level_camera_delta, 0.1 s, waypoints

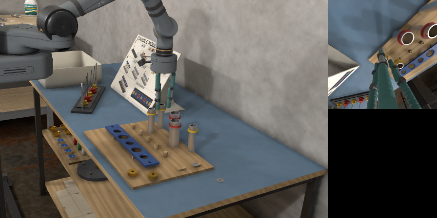R 21 581 1534, 0 100 0, 47 0 -88, 39. Base. Camera 693, 2 37 93, 100 -5 0

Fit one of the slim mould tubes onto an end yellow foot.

R500499500500500500480 B500500500
